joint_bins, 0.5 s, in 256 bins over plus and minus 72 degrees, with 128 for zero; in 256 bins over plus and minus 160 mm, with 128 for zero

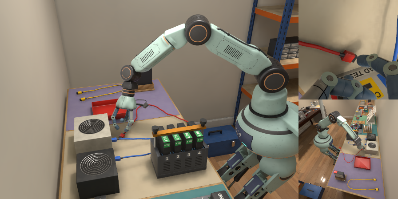R joints 19 44 79 38 47 -100, 601 -105 45, 24 34 -91, 51 75 42, 36, tips 0 29 102, 21 12 147, -21 13 147. Torso joints 239. Base. Camera 688 898 757, -18 -85 -49, -98 22 -2

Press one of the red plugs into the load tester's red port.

128 133 128 131 123 127 65 128 128 128 128 128 128 128 128 128 128 128 128 128
